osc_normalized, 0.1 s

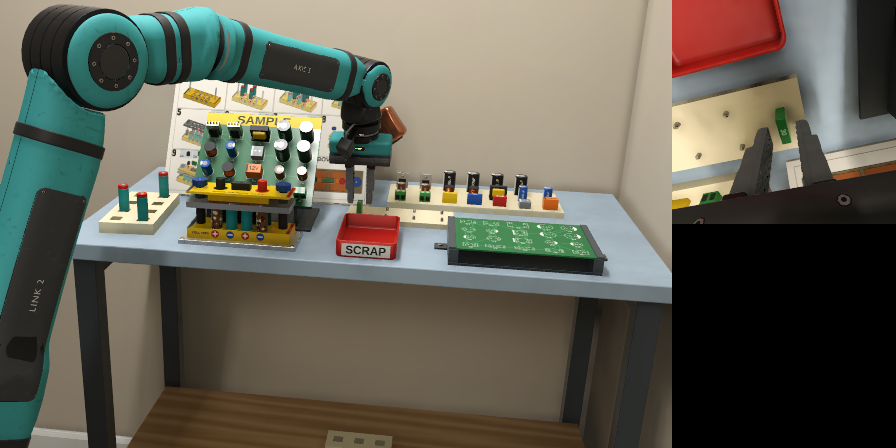R 728 -438 893, 17 -1 -99, 3 100 -1, 24. Camera -696 -525 1312, 94 9 -32, 10 -99 3

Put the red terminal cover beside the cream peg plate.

[-0.047, -0.001, 0.085, -0.002, 0.007, -0.072, 0.57]
